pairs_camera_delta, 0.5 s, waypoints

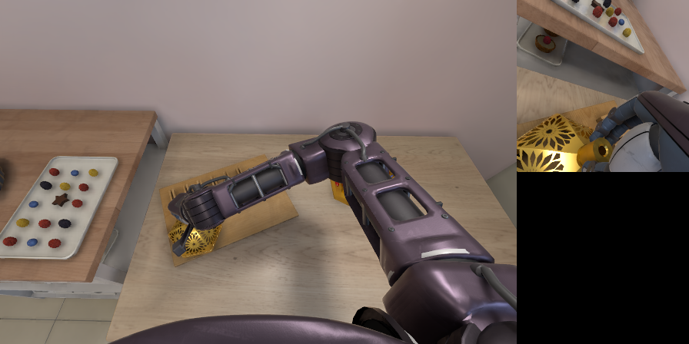R -177 122 561, 0 56 83, -81 -49 33, 16, tips 13 24 104, 20 52 105, 6 52 105, -8 34 52, -17 33 47. Base. Head 0 56. Camera 631, 0 -56 -83

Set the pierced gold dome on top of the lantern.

position x=+4 y=-14 z=-19 grip=-15 thumb thumb_x=+2 thumb_y=+19 thumb_z=-6 index index_x=-2 index_y=-10 index_z=-3 middle middle_x=-1 middle_y=-10 middle_z=-4 ring ring_x=+0 ring_y=+1 ring_z=-4 little little_x=+0 little_y=+1 little_z=-3 | base forward=+0 left=+0 turn_left=+0.0
